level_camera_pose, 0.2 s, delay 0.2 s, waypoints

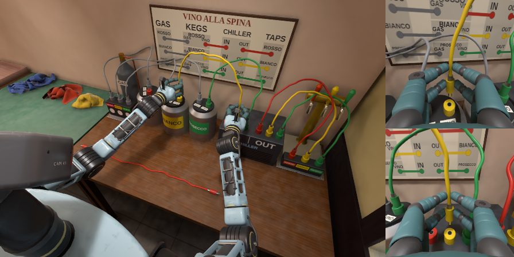R 199 545 667, 34 2 94, 94 0 -34, 3, tips 18 -11 130, 19 8 130, -19 12 131, -19 -14 131. L -71 507 820, 51 2 86, 86 0 -51, 3, tips 19 11 130, 19 -8 130, -19 -12 131, -19 14 131. Base. Camera 806, 0 70 71, 100 1 0
R550636417534502594594500466003t500500500i500500500m500500500r500500500 L482627455551502586586500449003t500500500i500500500m500500500r500500500 B500500500

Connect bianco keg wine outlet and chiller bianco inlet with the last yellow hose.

R549637417534502594594500466000t500521488i500468478m500464476r500537476 L482627455551503586586500449000t500478488i500532478m500536476r500464477
